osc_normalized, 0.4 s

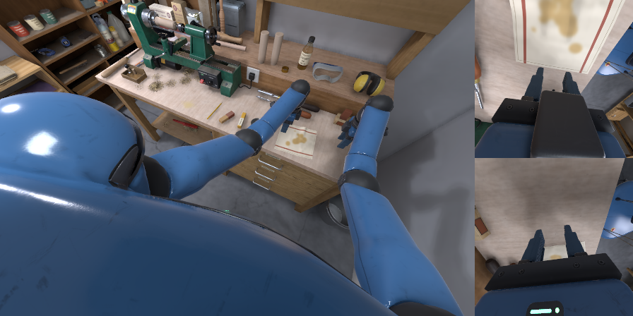R 699 -218 275, 0 0 -100, -99 -12 0, 41. L 679 55 257, 0 0 -100, -99 -11 0, 41. Base. Camera 88 30 902, 43 22 -88, 46 -89 0

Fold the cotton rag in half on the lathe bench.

[-0.006, 0.548, -0.082, -0.006, -0.001, 0.000, 0.13, 0.008, 0.023, -0.013, 0.000, 0.000, 0.000, 0.13, 0.000, 0.000, 0.000]
